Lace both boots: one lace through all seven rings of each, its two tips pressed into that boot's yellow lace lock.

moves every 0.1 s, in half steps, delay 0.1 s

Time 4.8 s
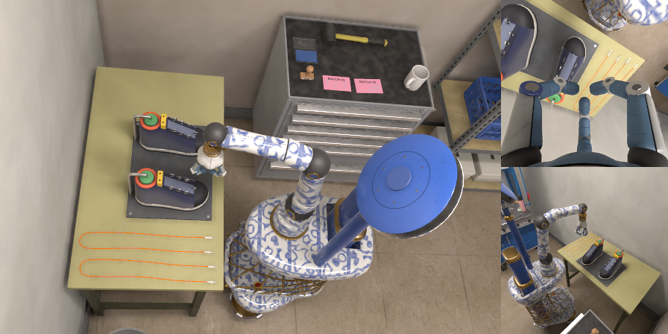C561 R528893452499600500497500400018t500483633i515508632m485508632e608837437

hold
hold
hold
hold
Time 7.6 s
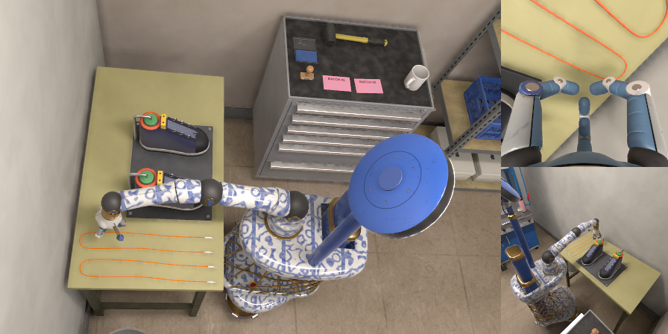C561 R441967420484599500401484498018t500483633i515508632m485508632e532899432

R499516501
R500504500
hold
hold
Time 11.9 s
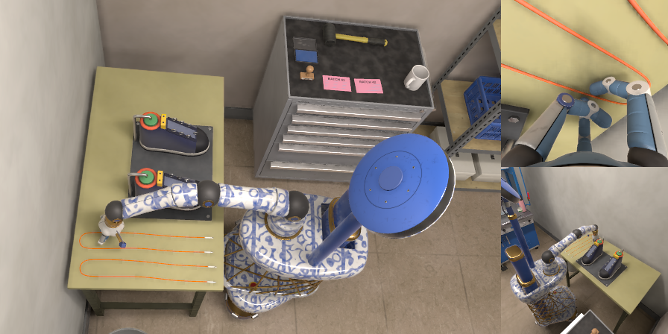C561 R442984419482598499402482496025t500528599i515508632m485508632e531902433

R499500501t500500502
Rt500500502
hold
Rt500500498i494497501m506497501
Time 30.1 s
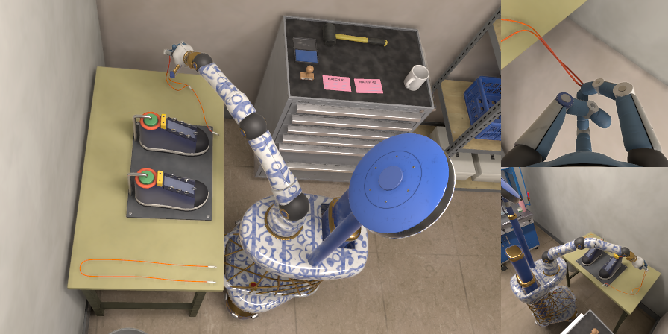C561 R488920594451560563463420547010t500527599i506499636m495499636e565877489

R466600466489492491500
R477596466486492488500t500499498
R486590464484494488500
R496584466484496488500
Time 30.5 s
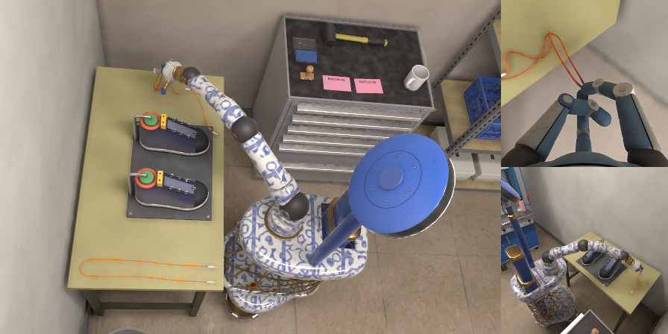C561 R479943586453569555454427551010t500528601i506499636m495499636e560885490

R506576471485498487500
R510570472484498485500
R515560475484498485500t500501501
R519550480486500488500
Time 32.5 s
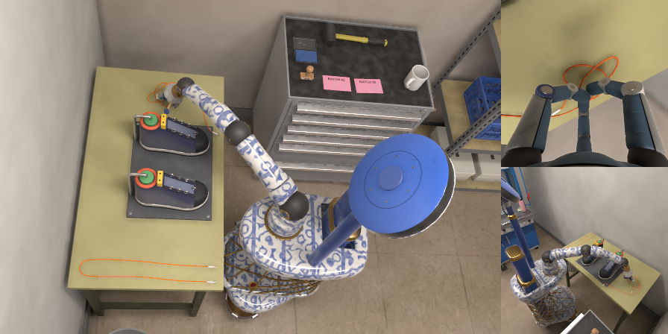C561 R487974574470590533440455566007t500494629i513507632m487507631e556897493

R501482499i500499502
R503468497
R504456496
R509446495499500499500
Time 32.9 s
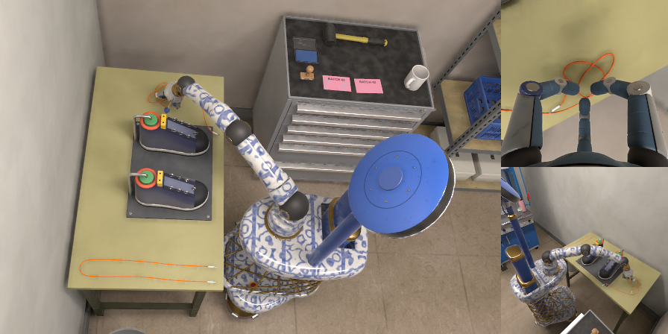C561 R488970574470589533440455566019t500483632i515509632m484509632e557895492

R514434492497500497500
R523420487495500494500
R529410484490498493500
R533406483489498491500
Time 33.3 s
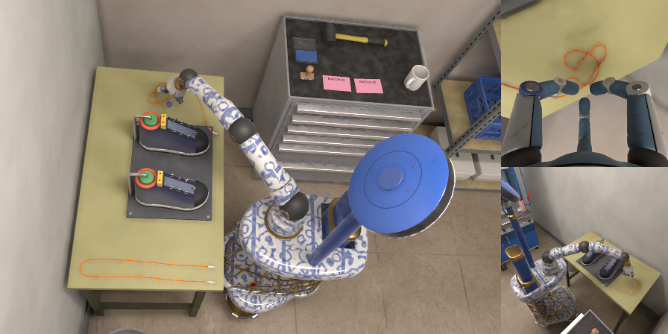C561 R491956572472591532439458567019t500482633i515509632m484509632e559886490

R535404479489498488500
R531408469489498488500
R530414459489500491500
R527422443488500490500
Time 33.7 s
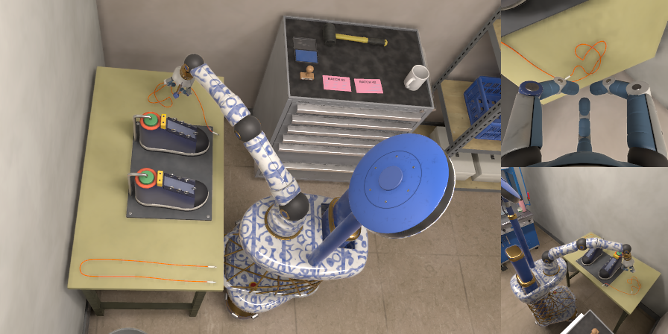C561 R498935567478595524435467569019t500482633i515509632m484509632e563879488

R523426430488498490500
R519434429489498488500
R519440431491498490500
R512456448492498494500
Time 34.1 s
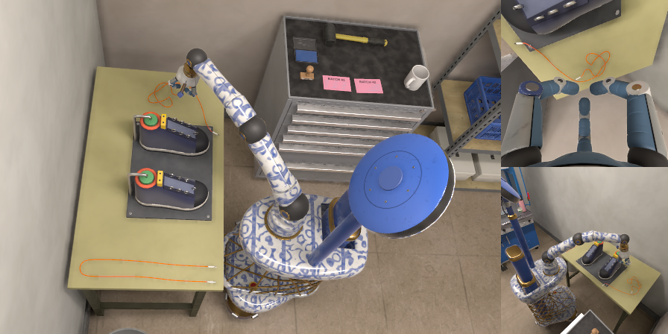C561 R504919553485597517433477570019t500482633i515509632m484509632e566869481

R509474465493500495500
R504488483
hold
hold
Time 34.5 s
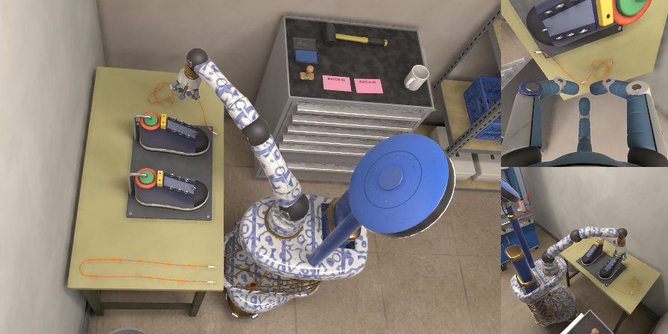C561 R506913545488598513432483571019t500482633i515509632m484509632e567864477

hold
B499499500
B497495500
B494489500
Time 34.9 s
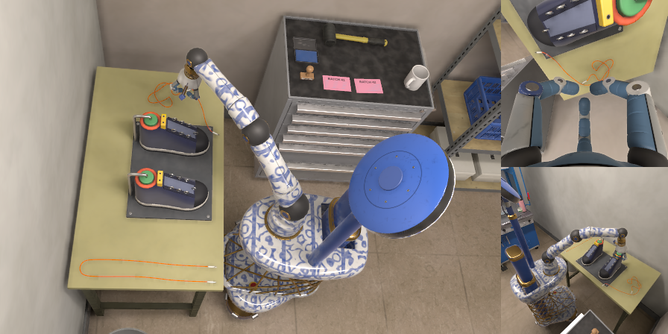C561 R506913545488599512432483571019t500482633i515509632m484509632e567865478

B491482500
B487477500
B485473501
B483469501
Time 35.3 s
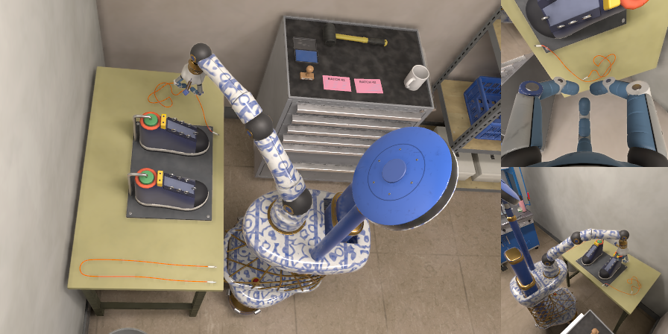C561 R510913552488599512432483571019t500482633i515509632m484509632e571865485

B481465500
B479463500
B478461501
B478460501
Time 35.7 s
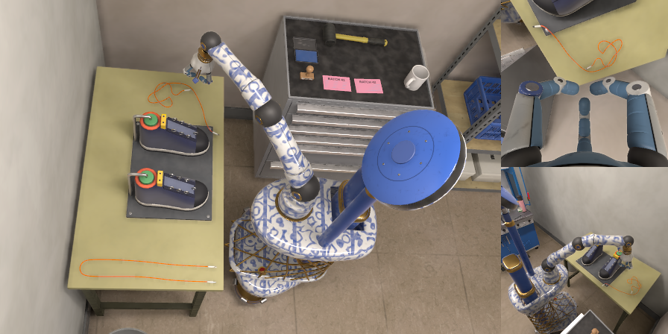C561 R518913566488599512432483571019t500482633i515509632m484509632e579865499

B479460500
R500500500 B479462500
B480464501
B481466501
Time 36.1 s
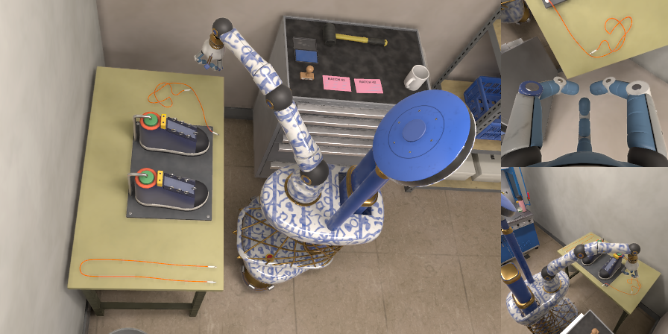C561 R528913583488599512431483571019t500482633i515509632m484509632e589865516

B484470500
B486474500
B489479500
B491485500
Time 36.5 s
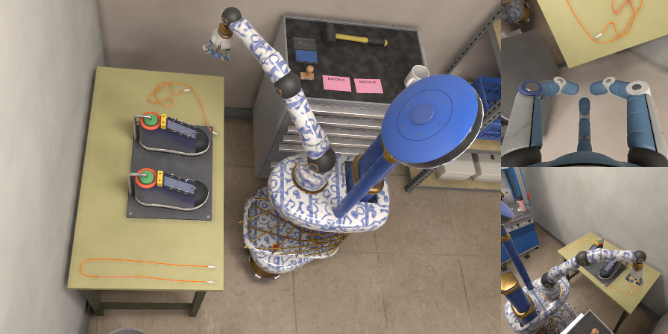C561 R536913596488599512431483571019t500482633i515509632m484509632e597865529

B494491500
hold
hold
hold
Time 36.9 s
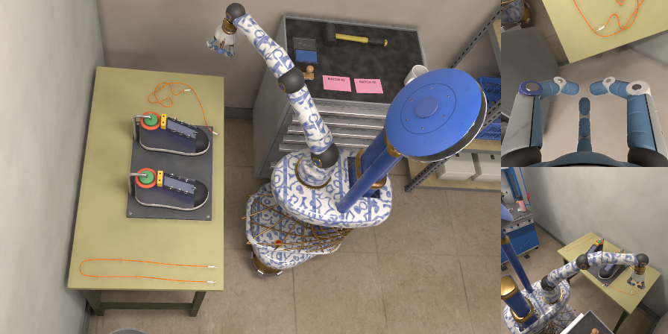C561 R539913601488599512431483571019t500482633i515509632m484509632e600865534

R500502500
R501512501e500512500
R500524500e500528500
R500536500e500538500
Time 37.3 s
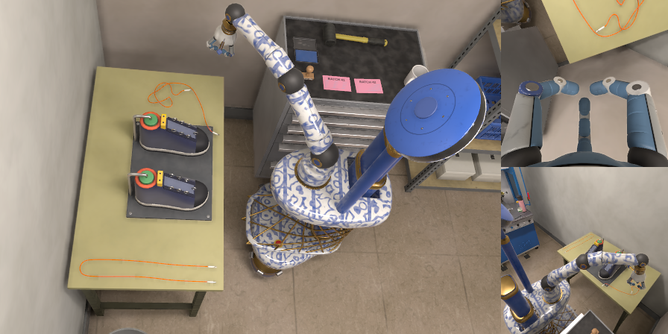C561 R538914601488599512431483571019t500482633i515509632m484509632e600866534

R500546500e501538499
R500550500e501538499
R501544499e501538499
R501540499e500540500
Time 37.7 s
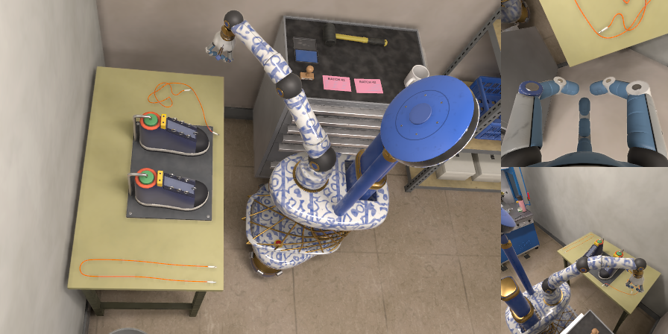C561 R538924601488599512431483571019t500482633i515509632m484509632e600874534

R500538500e500542500
R500540500e500542500
R500542500e500542500
R500542500e500542500
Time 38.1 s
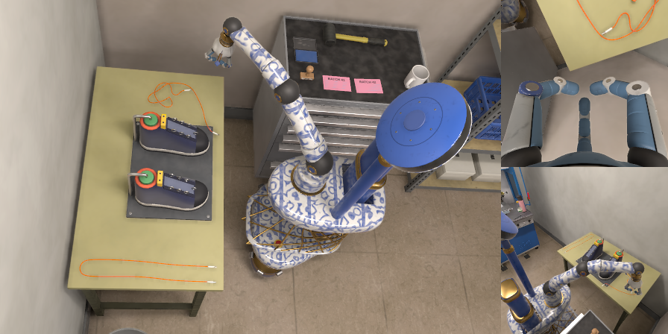C561 R538933601488599512431483571019t500482633i515509632m484509632e600883534

R500540500e500542500
R500540500e500542500
R500540500e500542500
R500540500e500542500
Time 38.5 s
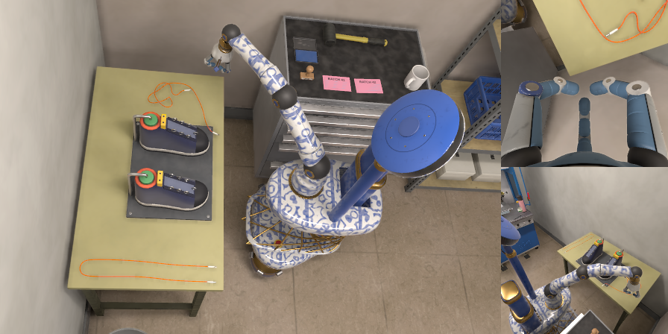C561 R538942601488599512431483571019t500482633i515509632m484509632e600892534

R500534500e499542501
R500522500e499538501
R500510500e499520501
Re500504500
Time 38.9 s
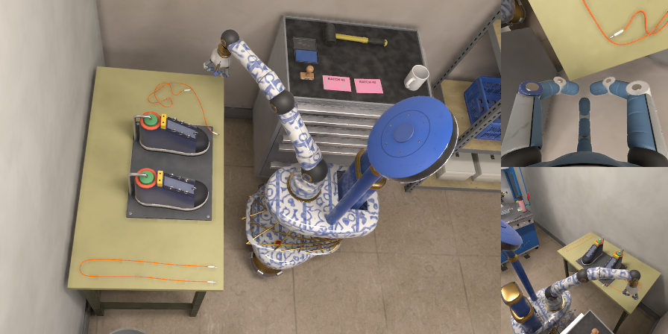C561 R538949601488599512431483571019t500482633i515509632m484509632e600901534

hold
hold
hold
R502502487497512500500
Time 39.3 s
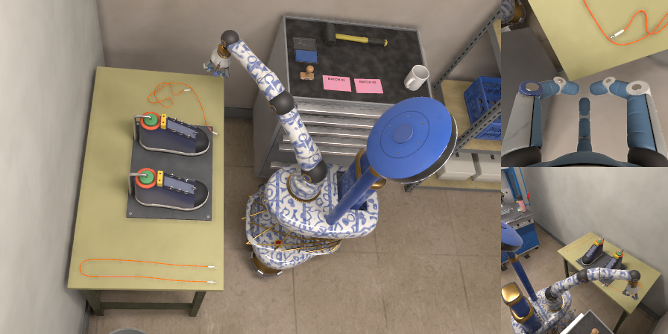C561 R538949601488599512431483571019t500482633i515509632m484509632e599902534

R504506475496528501500
R506510456493550501500
R510514440489570502500
R510516428489582502500
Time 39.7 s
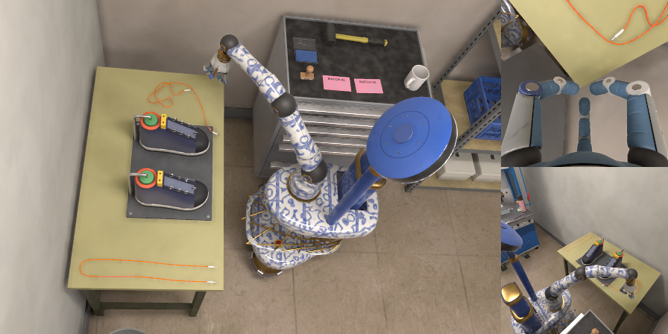C561 R539951594490599511454486588019t500482633i515509632m484509632e600898529

R512516424490586501500
R510518423490588501500
R510518423490590501500
R512518424490590498500
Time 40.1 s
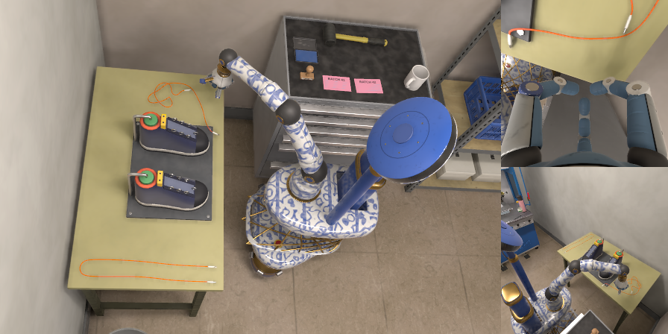C561 R542955577494600508518493598019t500482633i515509632m484509632e603890517

R512518424492590497500
R510518423494590497500
R510516423494590497500
R512518424496590496500
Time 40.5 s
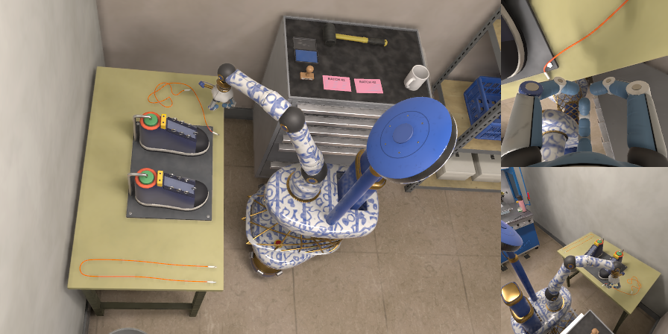C561 R544960560499600504576498565019t500482633i515509632m484509632e605886506

R512518424496588496500
R512522427497584494500
R508528435500576494500
R506540454499556496500
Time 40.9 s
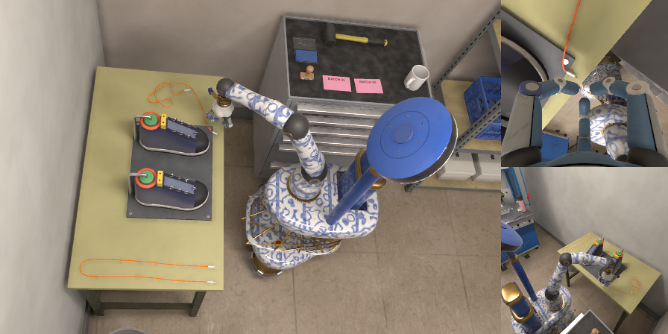C561 R547964544504600500600496506019t500482633i515509632m484509632e607883497

R506546471500536497500
R502542487500518497500
R499532496
R501516501
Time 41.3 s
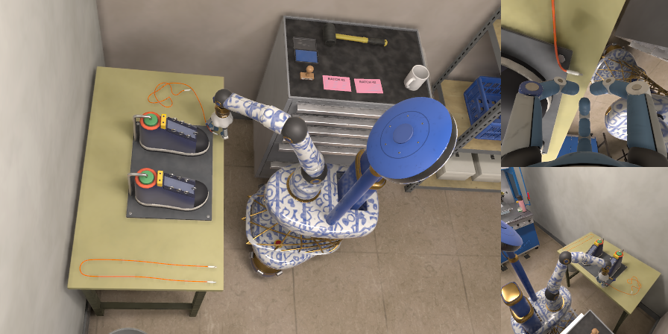C561 R548973538506600499598493482019t500482633i515509632m484509632e606884494

hold
R500500500
hold
Rt500505504
Rt500511504
Rt500517496
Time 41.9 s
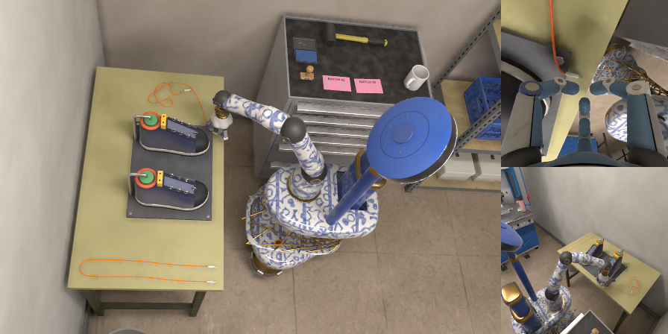C561 R548975538506600499598494482019t500483633i515509632m484509632e605884494

Rt500522486
Rt500521485
Rt500519483
Rt500517482
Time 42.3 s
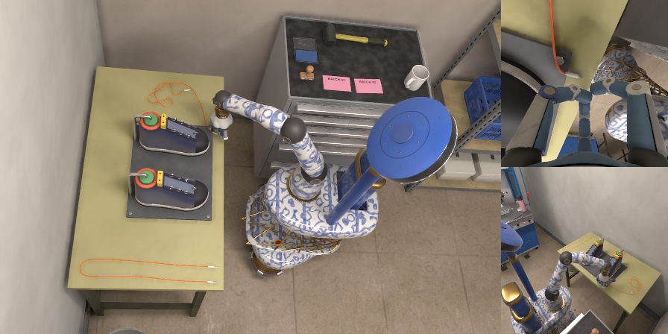C561 R548975538506600499598494482012t500507624i515509632m484509632e605884494

Rt500515482
Rt500510487
hold
hold
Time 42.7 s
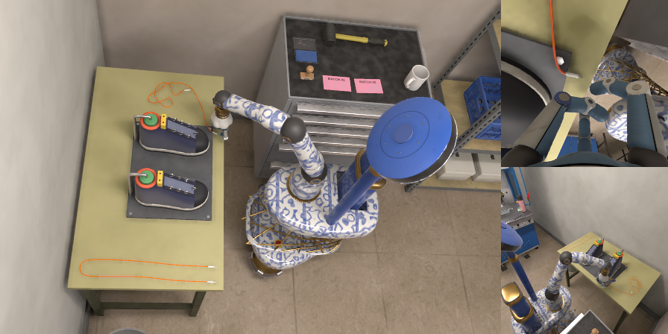C561 R548975538506600499598494482025t500526604i515509632m484509632e605884494

R497504500
R493510501499498501500
R489520502499494501500t500500501
R486526502500494500500
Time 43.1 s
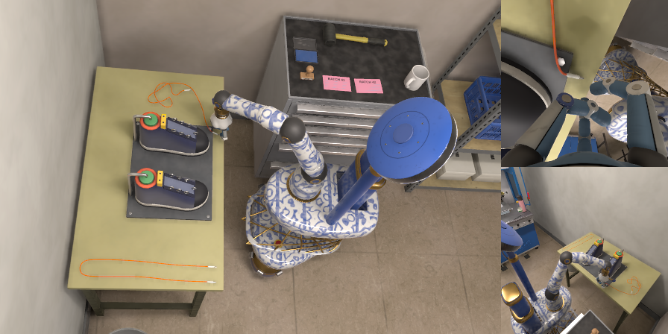C561 R547976538506600499598494483026t500528601i515509632m484509632e604885494

R487528504501496501500
R490528504501496501500
R496524501t500500498
R497520500
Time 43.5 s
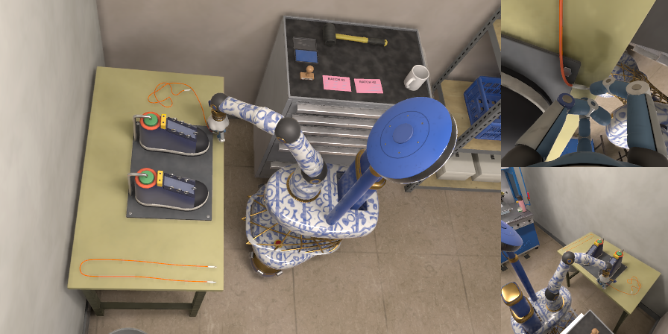C561 R544982539506600499599494487026t500528602i515509632m484509632e600887495

R500512500
R500506500
hold
Rt500500501
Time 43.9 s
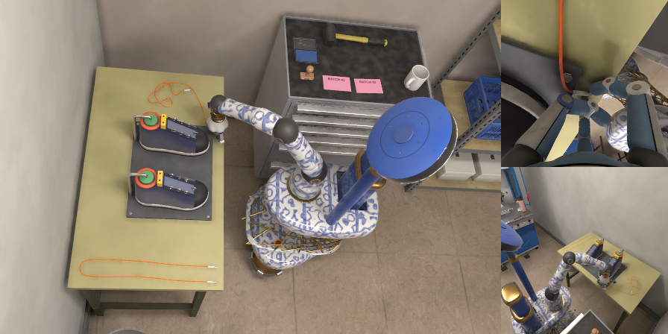C561 R544985539505600499599494487025t500528601i515509632m485509632e599888495

hold
Rt500500502i501500501m500500501
hold
R500500500
R500496500
R499494501t500500498
